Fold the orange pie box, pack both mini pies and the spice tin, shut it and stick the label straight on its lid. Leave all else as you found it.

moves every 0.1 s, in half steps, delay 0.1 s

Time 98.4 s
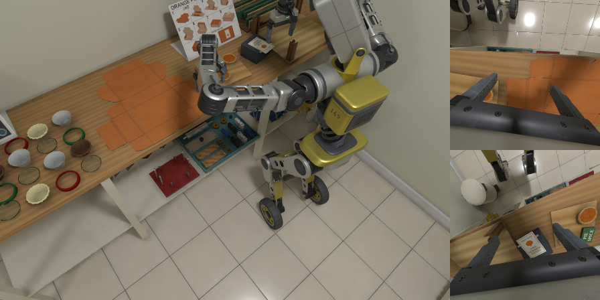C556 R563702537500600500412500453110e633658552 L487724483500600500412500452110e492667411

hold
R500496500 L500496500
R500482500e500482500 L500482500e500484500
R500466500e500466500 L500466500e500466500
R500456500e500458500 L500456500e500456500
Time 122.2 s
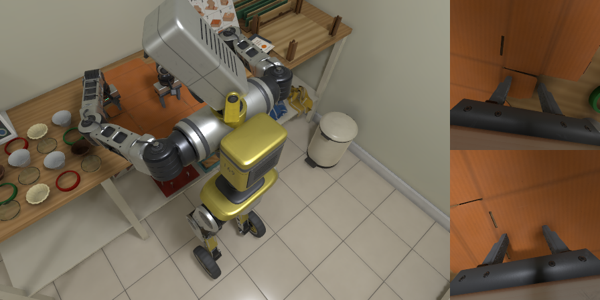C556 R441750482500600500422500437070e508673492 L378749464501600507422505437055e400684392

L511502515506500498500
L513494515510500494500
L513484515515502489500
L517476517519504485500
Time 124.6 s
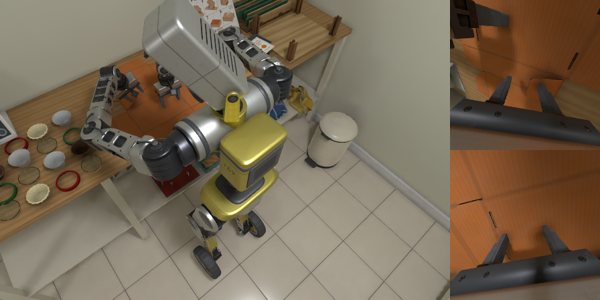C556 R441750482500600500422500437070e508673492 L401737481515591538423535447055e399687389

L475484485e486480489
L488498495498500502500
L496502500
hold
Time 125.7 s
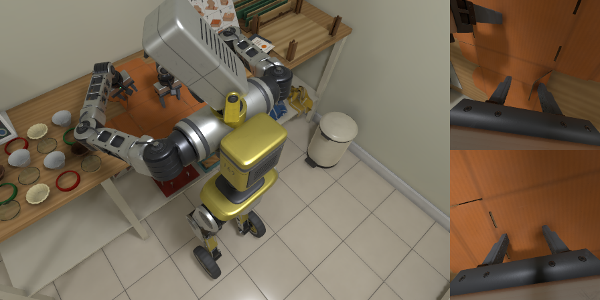C556 R441750482500600500422500437070e508673492 L398734479513592536422532446055e397684388

hold
L500508450486498501500
L502514400474496505500
L511520384474496505500
L525524389478498503500
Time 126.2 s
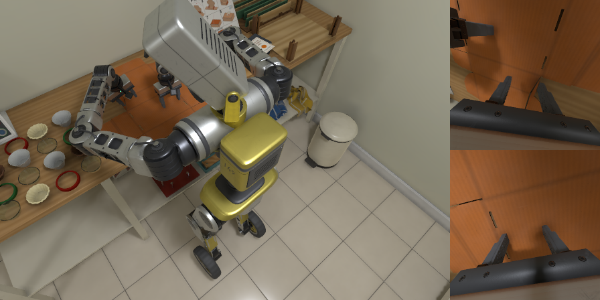C556 R441750482500600500422500437070e508673492 L398735468510596528423525442055e394684381

L531526389480500501500e479498425
L531528387482500503500
L529528389482500503500
L528532397482500501500
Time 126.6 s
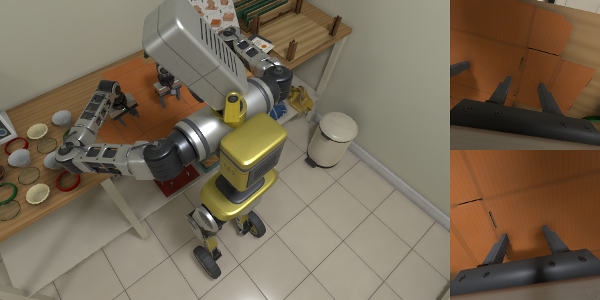C556 R441750482500600500422500437070e508673492 L405740443507599514423514438055e390684365

L523534421488500501500
L516536449494500502500
L507534476496500502500
L500530496496500502500
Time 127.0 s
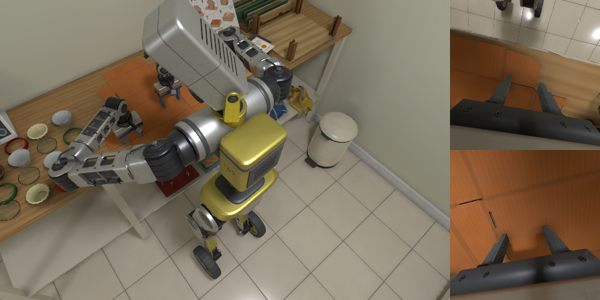C556 R441750482500600500422500437070e508673492 L410747425505600506422507437055e389686353

L504518506
L510510510
L515508515
L515506517
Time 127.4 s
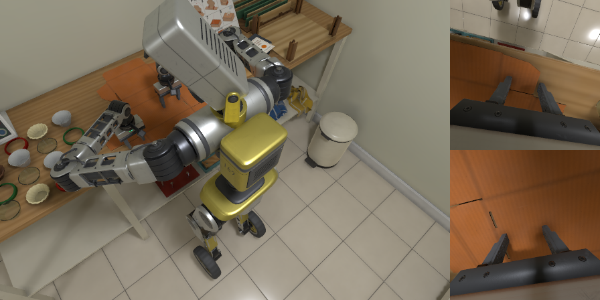C556 R441750482500600500422500437070e508673492 L411750425503600504422505437054e390687354

L511500513
L511490513
L513480515
L513472517502500496500
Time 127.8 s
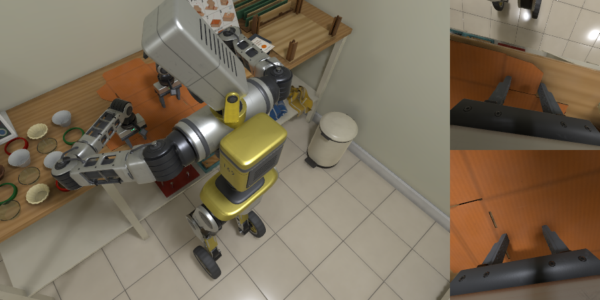C556 R441750482500600500423500437070e508673492 L412749426503600502423504437056e389687356

L513472519
L513474517
L502484506
L488502495e497490482
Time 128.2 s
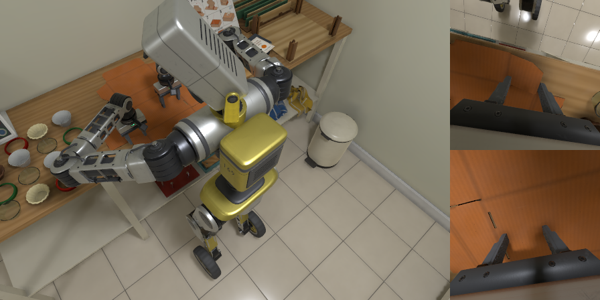C556 R441750482500600500423500437070e508673492 L413743426503600502423503436056e389685357

L480530489
L480548491
L494540500
L506518508
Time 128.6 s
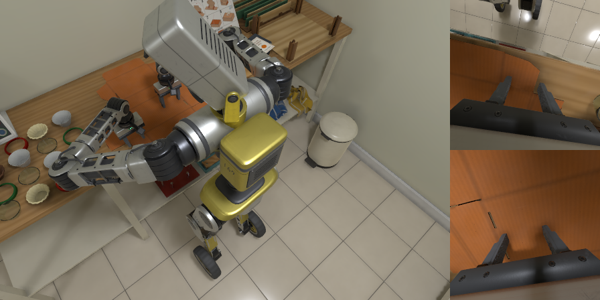C556 R441750482500600500423500437070e508673492 L410749424504600503423505437055e389687354

L511502513504500496500
L515494517508500490500
L513484515511500484500
L513474515515502481500
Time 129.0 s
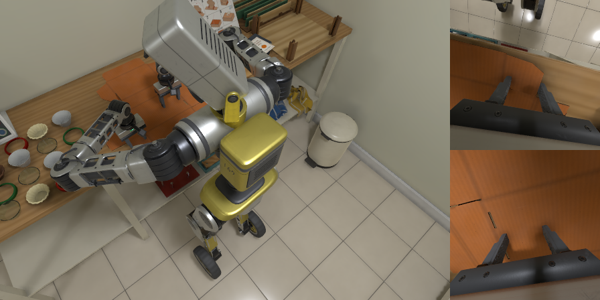C556 R441750482500600500423500437070e508673492 L412749426508599507423510437056e389687353

L517470517517502481500
L519468521517500481500
L525466525515502481500
L533468531513502485500
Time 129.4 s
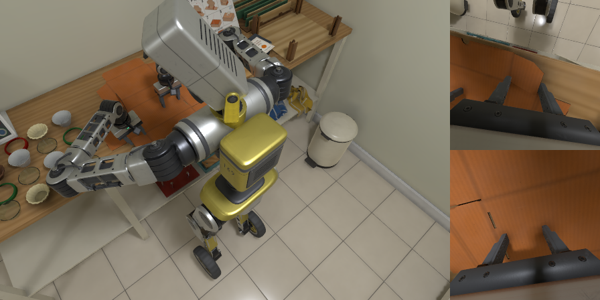C556 R440750482500600500423500437069e508673492 L414742427520597516426525438057e389685348

L537472534511500488500
L537474534508500490500
L540480536
L544490540502500496500
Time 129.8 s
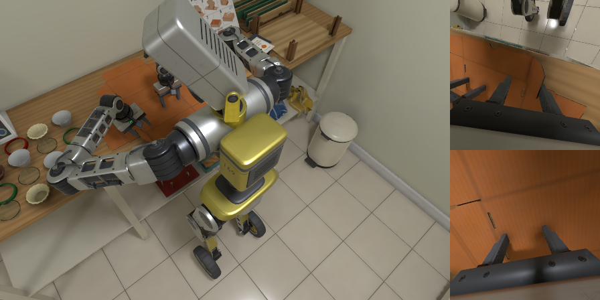C556 R440750482500600500423500437069e508673492 L421736433526594522427534441055e389685351

L544504540502500496500e504508546
L540516538502500496500
L535528534502500496500
L529540529502500496500
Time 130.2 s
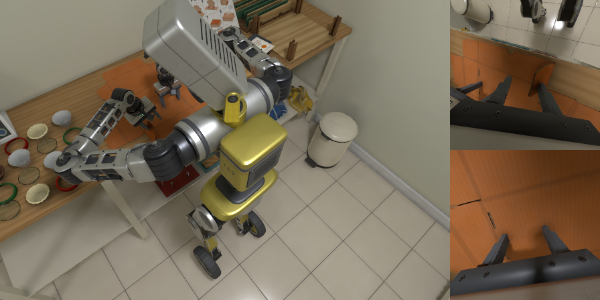C556 R440750482500600500423500437069e508673492 L431736441528593524428537441055e390688361

L519550521502500496500
L513554515504500496500
L506536506
L500512502
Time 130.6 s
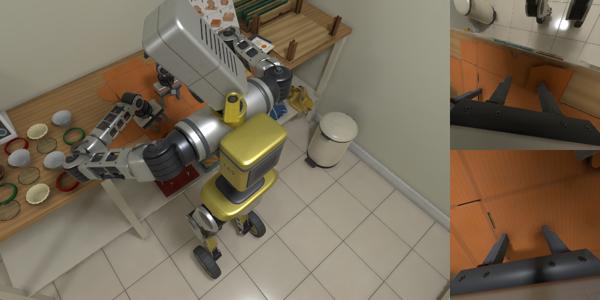C556 R440750482500600501423500437069e508673492 L436745446531592526429540442055e393693364

L492484496496500500500
L483456487494500504500
L471448479494500506500
L465460476494500508500
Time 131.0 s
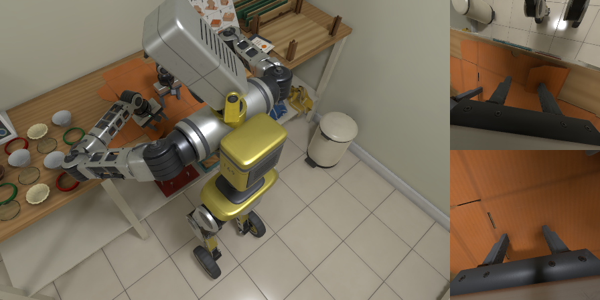C556 R440750482500600500423500437069e508673492 L433739443528593523428536441055e391689363

L475480483
L488494495
hold
hold
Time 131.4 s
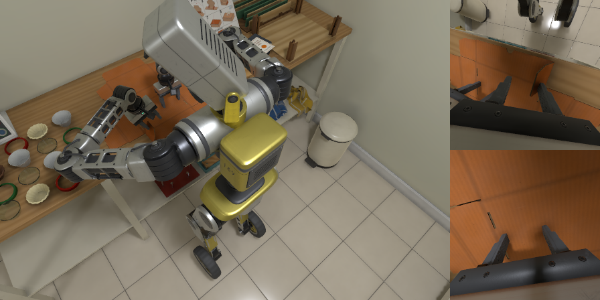C556 R440750482500600500423500437069e508673492 L429735440525594521427533440055e390687361

L500502502
hold
R502526498 L494502502498500502500
R504506502 L470504505494500506500
R506484510498498500486 L443508514489500512500
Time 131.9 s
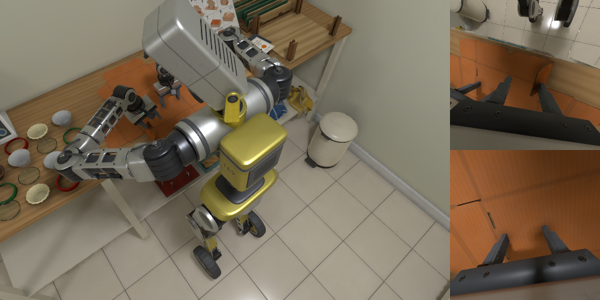C556 R440750482500600500423500437069e508673492 L428735440524595520427531440055e390686362

R508462540500498502500 L432510539489502514500e502484544
R513450571500500504500 L437512561491510516540e509484568
R516468597500500506500 L458516556495534516540
R515488609502500510500 L480518541501558514540
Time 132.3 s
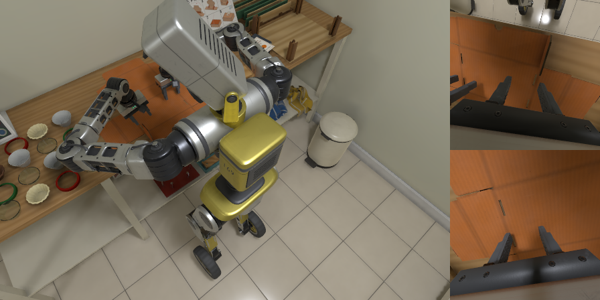C556 R442743490499600500423499436055e513669495 L416736448516598513422521441063e391684371

R515502609502500510500 L497514530505574512517
R514512601502500510500e516508505 L505514522508582510500
R507526572 L507516522508586510500
R500532542 L509516522508588510500
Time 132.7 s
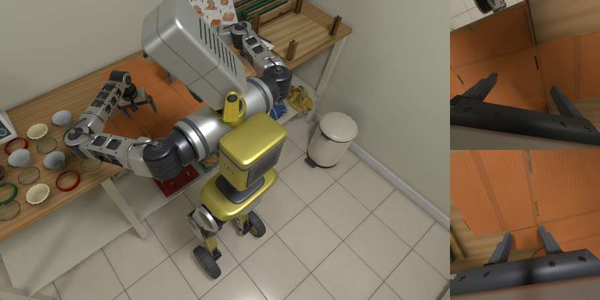C556 R446742514491600500424494436055e519671497 L414740456513599508402513489110e394683380

R497524516 L509516522508588510500
L507514522510584510500
R500502500 L507514520508578510500
L505514516506568508500
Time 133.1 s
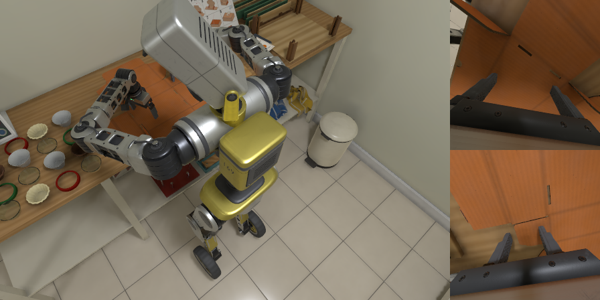C556 R446747520491600501424493436055e517673496 L416743461510599507415505553110e397684386

R500502500500500502500 L504524510504540504500
L502536504e504508506
R500500500500500500500 L500540500
L500536500
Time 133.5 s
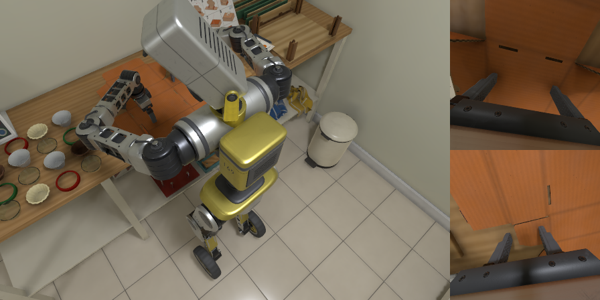C556 R446747520490599501424493436055e517674496 L417749463508599507436500577110e398685389

L500532500
L500534500
hold
hold
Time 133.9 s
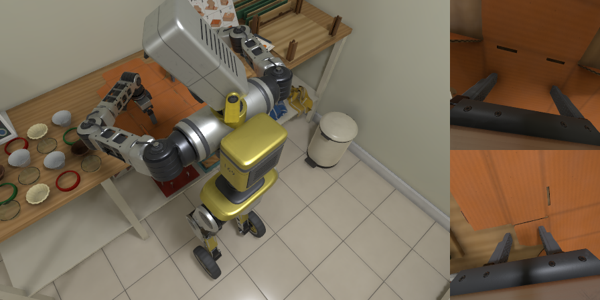C556 R446747519490599501424493436055e517674496 L417749463508599507436500577110e399685390

hold
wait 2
R496504506
R494504506
hold
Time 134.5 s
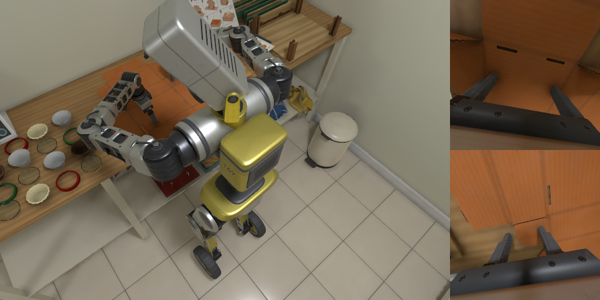C556 R446747520490599501424493436055e517674496 L417749463508599506436500577110e399685390

hold
R498518502500500496500
R498530502498500494500
R492524498
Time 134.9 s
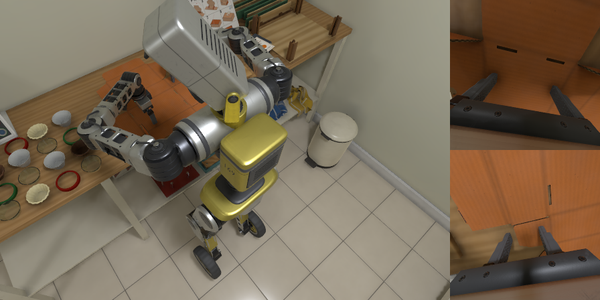C556 R446749519492600501424494436055e516675496 L417749463508599506436500577110e399685390

R486510493
R482508489
R480506489
R486498493
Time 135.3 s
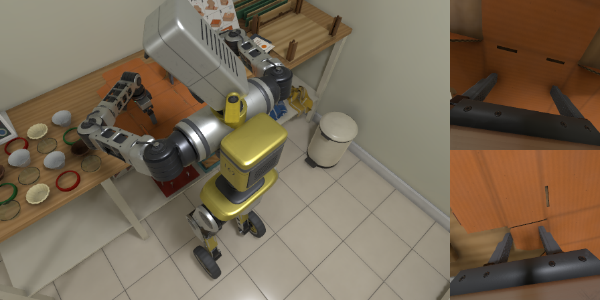C556 R444750518493600501423495436056e513676494 L417749463508600506436500577110e399685390

R486490493
R484480491
R484474491
R480474489
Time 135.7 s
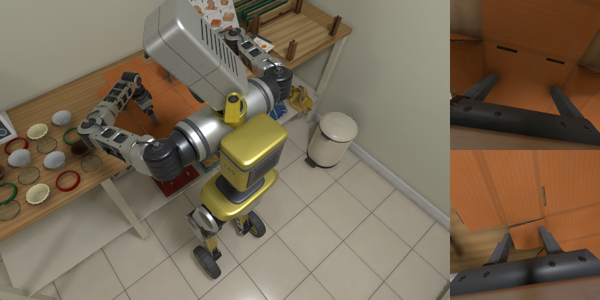C556 R444746518494600502423496436057e513674494 L417749463508600506436500577110e399685390

R482478489e500480500
R494486498
R508502510
R515532517
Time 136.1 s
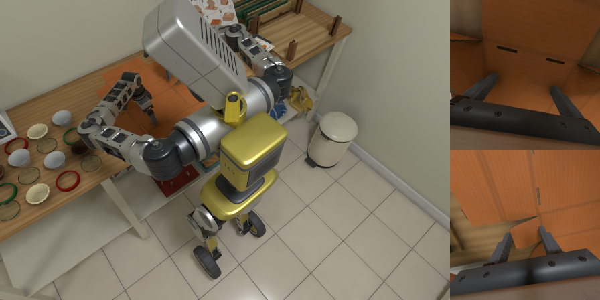C556 R443742517493600501424495436055e513671495 L417749463508599506436500577110e399685390

R513550517
R502542506
R490520498
R482502491498500506500
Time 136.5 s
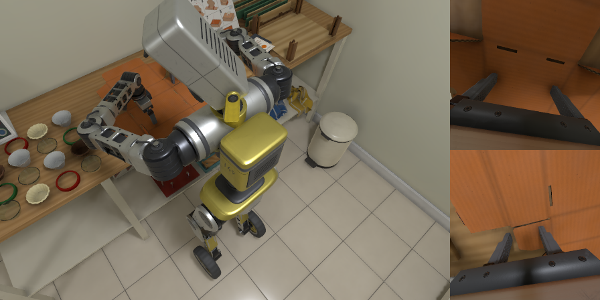C556 R445750519492600501423495436055e514676494 L417749463508599506436500577110e399685390

R480494489495500512500
R486484491493500518500
R482476489489498522500
R481472485487496521500
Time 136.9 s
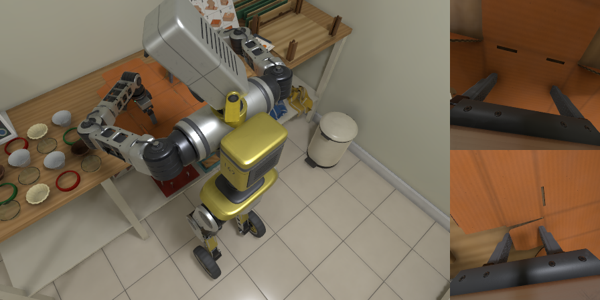C556 R444746518481598497425484436057e519675497 L417749463507600506436500577110e399685390

R479470483489496524500
R473468477491496522500
R465470470493496520500e514490507
R461474468497496518500
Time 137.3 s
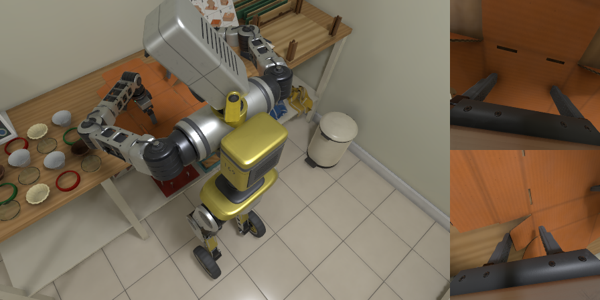C556 R441739515469595492429471436056e525674498 L417749463507600506436500577110e399685390

R461478470501498516500
R459482468502498510500
R454490464
R452502464498500502500
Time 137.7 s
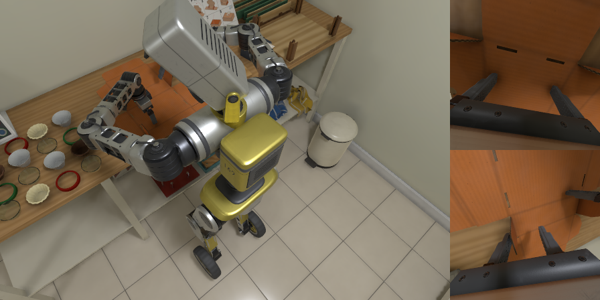C556 R431734506460591492433465434056e522673498 L417749463508599506436500577110e399685390

R453514466496500504500
R461528472
R467540477498498502500
R477552485496498504500
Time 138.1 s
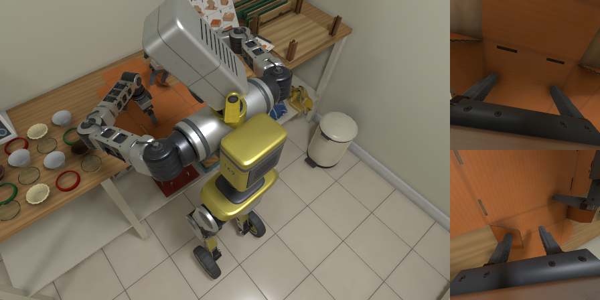C556 R423738500458590491434463435055e517675496 L417749463508599506436500577110e399685390

R484558491e487526487
R492538498498500502500
R496512502
R504484508500500498500
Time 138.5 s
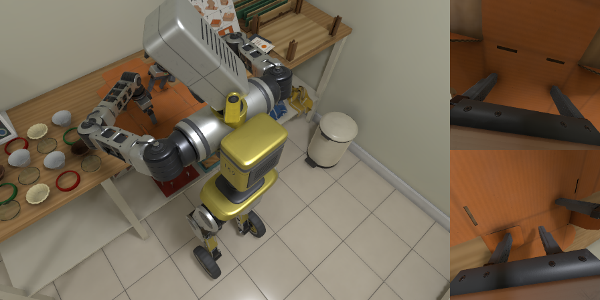C556 R421744498457589489435461435055e513679494 L417749463508599506436500577110e399685390

R513456517502502494500
R525448527506502492500
R531464531506502492500
R521486523504502494500
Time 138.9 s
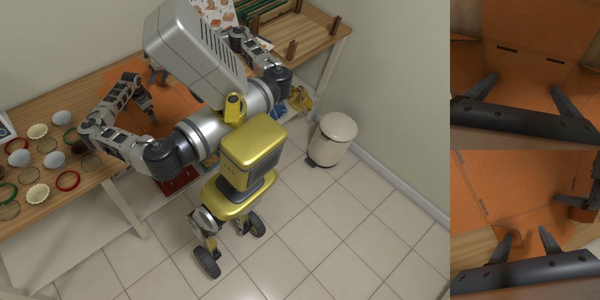C556 R425736502461592493433466434055e516674496 L417749463508599506436500577110e399685390

R506498510
R498502504
hold
hold
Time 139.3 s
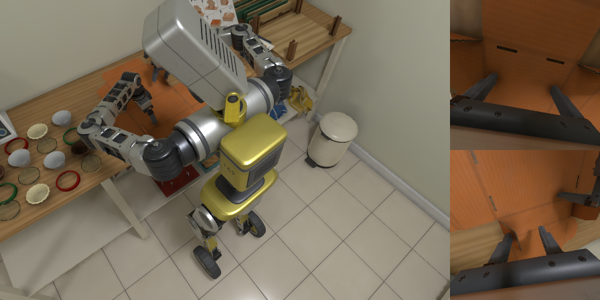C556 R427734503462592495432468434055e518672497 L417749463508599506436500577110e399685390

R548508494499502486500
R597514482499504474500e551476520
R611520471499502474500e563474519
R606524457499502478500
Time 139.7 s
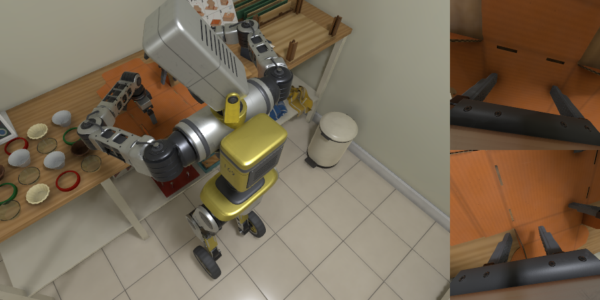C556 R441736500473596495427476436055e524670499 L417749463508599506436500577110e399685390

R604526450499502480500
R604530450499500480500
R602530452501500480500
R596532452501500482500e550498504
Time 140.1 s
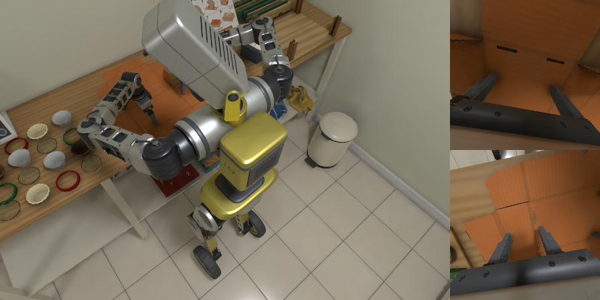C556 R464741489487599496424487436055e538668501 L417749463508599506436500577110e399684390

R572534463499500488500e538500502
R543534476
R520534489500500496500
R506532498502500494500
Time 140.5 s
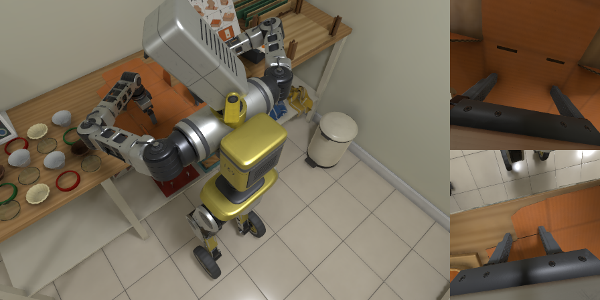C556 R478748481494600496423493436055e547668502 L417749463508599506436500577110e399685390

R492520500
R486508493
R482508491
R480506489
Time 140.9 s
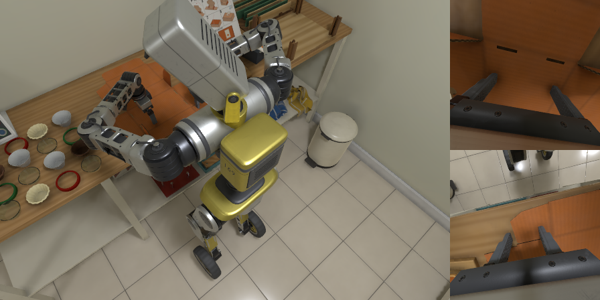C556 R477750480496600498423496436055e543670501 L417749463508600506436500577110e399685390

R484498491
R490490496
R488480495498500502500
R486474493
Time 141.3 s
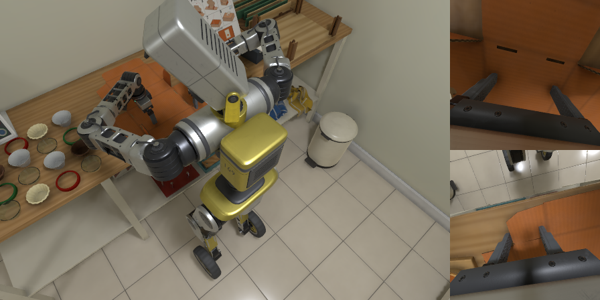C556 R476748479497600498423496436057e542669501 L417749463508600506436500577110e399685390

R484472491
R484474491
R496484502
R511500515
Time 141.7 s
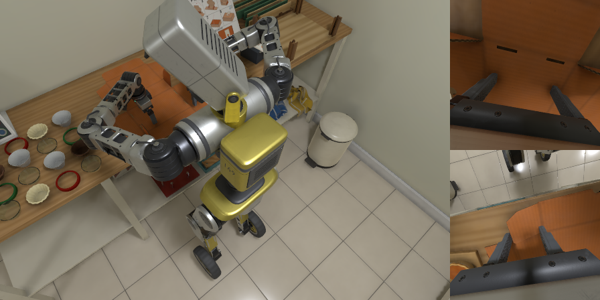C556 R475743478497600498423496436056e542668502 L417749463508600506436500577110e399685390

R517528519e522508499
R513550515e508516498
R500542506e498512500
R490522498
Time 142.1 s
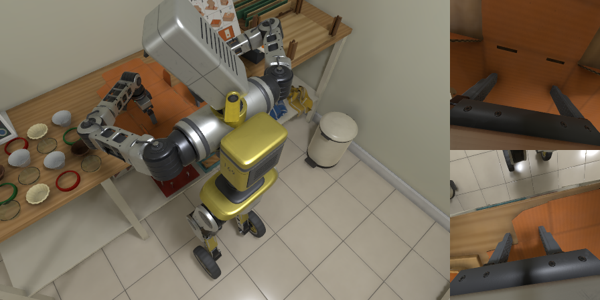C556 R479749481496600497423495436055e546669501 L417749463508599506436500577110e399685390

R482500491496500504500
R478494489492500510500
R484484491487500513500
R484474493485500519500
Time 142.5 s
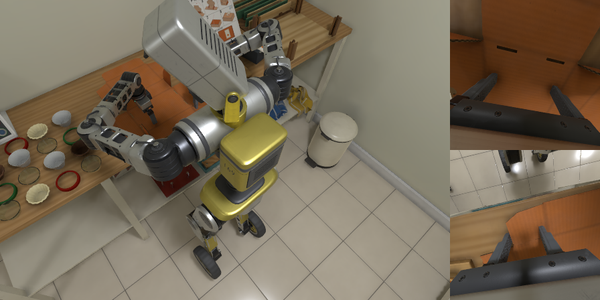C556 R476748479491599492423488437057e547670501 L417749463508600506436500577110e399685390

R482470489483500519500
R479466487483498519500
R473466481485498517500
R465468476487500515500
